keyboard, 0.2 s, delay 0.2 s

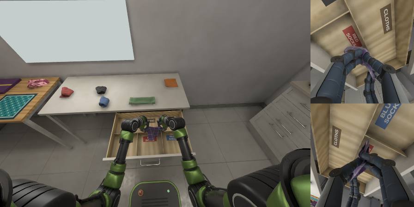R 36 751 411, -24 96 12, 52 23 -82, 0, tips 0 -7 145, 12 7 145, -12 7 147. L -63 751 406, 24 96 14, 44 -23 87, 0, tips 0 10 146, 12 -8 148, -12 -5 148. Base. Head -3 49. Camera 1600, 0 75 66, 100 0 0

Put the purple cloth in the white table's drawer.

R> f9 w5 L> f9 w4
